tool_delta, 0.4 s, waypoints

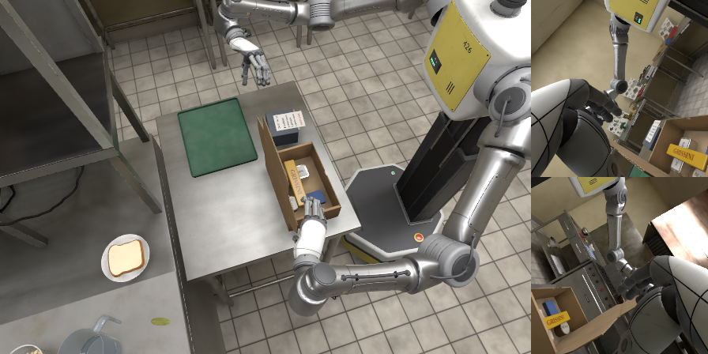R -76 895 850, 7 73 -68, 65 -54 -52, 92, tips 10 -3 134, 25 105 136, 7 105 136, -12 105 132. L 67 908 345, -21 74 64, -36 55 -75, 92, tips 10 3 134, 25 -106 135, 6 -106 135, -11 -106 131. Base. Camera 1190, -4 88 47, 100 5 0

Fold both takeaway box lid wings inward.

R491499509501501500499t500500500i500500500m500500500r500500500 L498513500501500499499t500500500m500500500r500500500 B501501500
